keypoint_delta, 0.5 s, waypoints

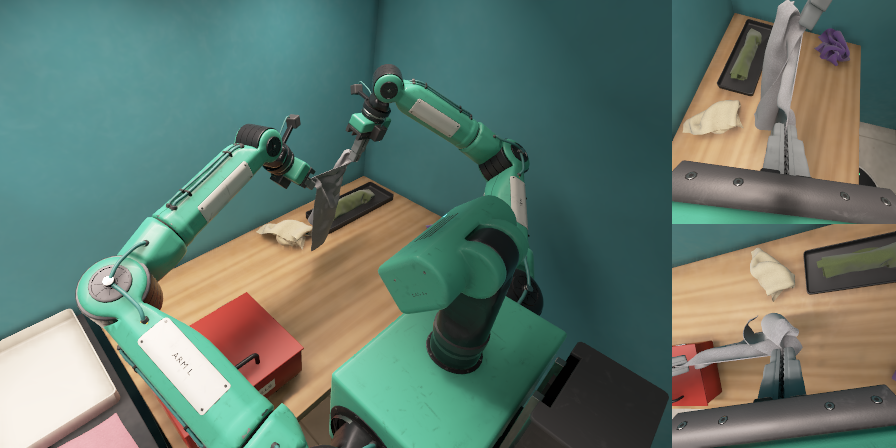R 67 489 940, -31 95 7, 69 17 71, 3. L -49 509 827, 45 74 50, 74 0 -67, 2. Base. Camera 841, 2 61 79, 100 -3 0

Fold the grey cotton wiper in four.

R506510522502499481508503487 L503476527495518470492518479 B500500500
